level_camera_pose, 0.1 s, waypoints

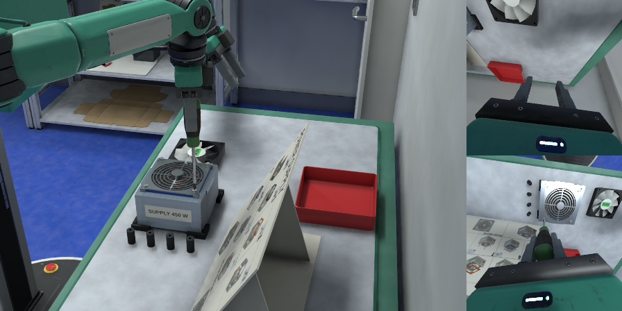R -82 526 1005, 1 100 0, -7 0 100, 29. L 6 593 1360, 54 82 -17, 30 0 95, 50. Base. Camera 795, 0 52 86, 100 0 0
R480631501501600500493500600029 L501648590554582483530500595050 B500500500

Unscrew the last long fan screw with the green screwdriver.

R479630502501600500512500599000
